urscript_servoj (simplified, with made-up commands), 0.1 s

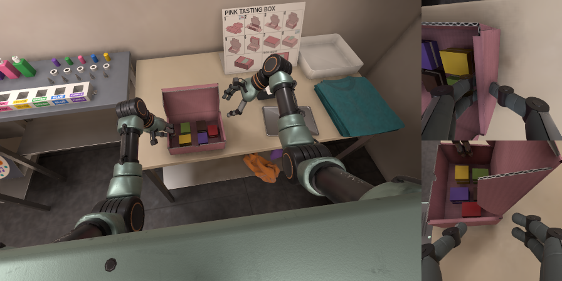R joints 33 5 68 41 -93 2, 610 -146 143, 12 59 -80, 99 -3 13, 64, tips 0 -45 146, 12 37 146, -12 37 146. L joints 19 -7 78 10 -88 -88, 555 122 51, 16 -28 -95, 3 96 -28, 2, tips 0 3 140, 12 -15 147, -12 -16 147. Torso joints 803. Base. Camera 113 -9 747, 49 -6 -87, -13 -99 0
right: servoj([0.5732, 0.0954, 1.1837, 0.7123, -1.6254, 0.0278])
right: rq_move(125)
right: set_thumb([0.000, -0.045, 0.146])
right: set_index([0.012, 0.037, 0.146])
right: set_middle([-0.012, 0.037, 0.146])
left: servoj([0.3384, -0.1194, 1.3575, 0.1696, -1.5307, -1.5370])
left: rq_move(252)
left: set_thumb([0.000, 0.003, 0.140])
left: set_index([0.012, -0.015, 0.147])
left: set_middle([-0.012, -0.016, 0.147])
set_torso([0.803])
set_base([0.000, 0.000, 0.0000])

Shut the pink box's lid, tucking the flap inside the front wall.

right: servoj([0.5256, 0.0516, 1.2811, 0.5815, -1.7573, 0.2080])
right: rq_move(142)
right: set_thumb([0.000, -0.037, 0.146])
right: set_index([0.012, 0.036, 0.146])
right: set_middle([-0.012, 0.036, 0.146])
left: servoj([0.3429, -0.1250, 1.3033, 0.1566, -1.4991, -1.5372])
left: rq_move(255)
left: set_thumb([0.000, -0.016, 0.130])
left: set_index([0.012, 0.011, 0.135])
left: set_middle([-0.012, 0.010, 0.135])
set_torso([0.802])
set_base([0.000, 0.000, -0.0004])
